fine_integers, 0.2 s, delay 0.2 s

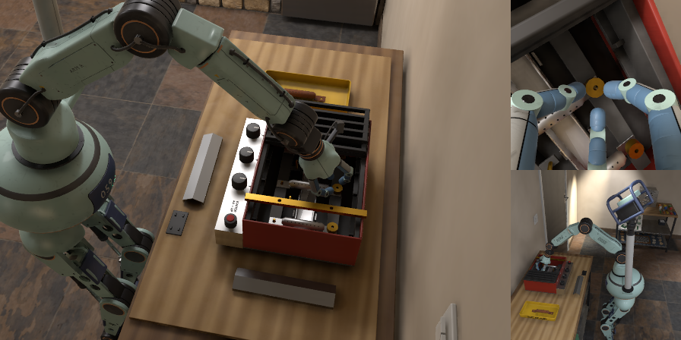R 663 50 944, 40 19 -90, 50 -87 4, 25, tips 0 -21 146, 18 8 145, -17 13 146. Base. Camera 634 -758 1954, -12 62 -77, 98 20 0
66308,5041,94352,-28812,-7786,-6803,2503,0,-2079,14596,1807,757,14537,-1696,1268,14588,0,0,0

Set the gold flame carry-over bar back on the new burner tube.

65446,4033,99757,-29092,-7176,-6186,3052,0,-2317,14713,2019,1198,14656,-1916,1179,14685,3,-1,1
